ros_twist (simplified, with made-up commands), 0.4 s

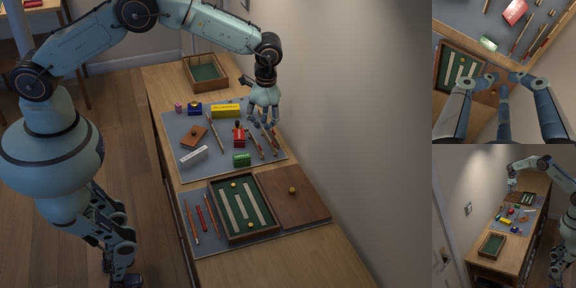R 609 -198 186, 0 1 -100, 100 -1 0, 17, tips 0 -17 147, 14 8 147, -14 8 147. Base. Camera 235 -1062 952, 18 72 -67, 96 -28 -3

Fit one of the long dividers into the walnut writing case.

twist: {linear: {x: 0.000, y: 0.000, z: 0.000}, angular: {x: 0.00, y: 0.00, z: 0.00}}
gripper: {position: 0.017}
thumb: {thumb_x: 0.000, thumb_y: 0.000, thumb_z: 0.000}
index: {index_x: 0.000, index_y: 0.000, index_z: 0.000}
middle: {middle_x: 0.000, middle_y: 0.000, middle_z: 0.000}
cmd_vel: {linear: {x: 0.066, y: 0.142}, angular: {z: 0.007}}
